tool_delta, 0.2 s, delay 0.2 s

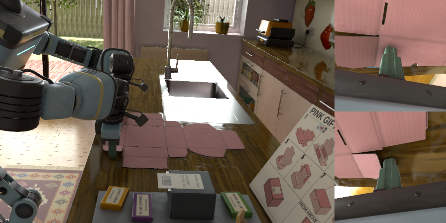R -128 462 964, -1 97 25, 5 25 -97, 0. L -140 463 1209, 1 96 -26, 3 -26 -96, 0. Base. Camera 1270, 2 32 95, 100 -7 0

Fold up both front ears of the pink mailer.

R501462483500500499501 L500499504500500500500 B500500500
